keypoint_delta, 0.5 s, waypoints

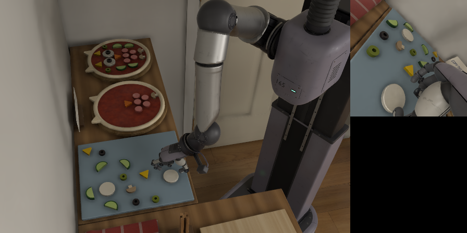R -8 949 687, 0 100 0, -99 0 13, 32, tips 12 9 91, 13 70 92, 5 36 62, -8 34 55. Base. Camera 987, 1 72 69, 100 -1 0

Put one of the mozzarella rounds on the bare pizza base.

R500528501504499499495499500t500500500i500500500m500500500r500500500 B500500500
